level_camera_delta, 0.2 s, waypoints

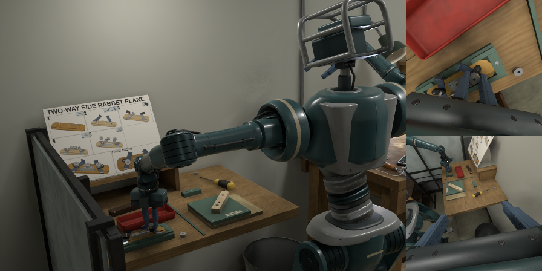R 449 259 1781, -79 58 -22, -36 -14 92, 110. L -203 665 1294, 0 100 -1, 97 0 -25, 20. Base. Camera 714, -1 27 96, 100 5 0

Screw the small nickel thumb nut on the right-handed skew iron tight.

R500500500 L500499500500556500480 B500500500
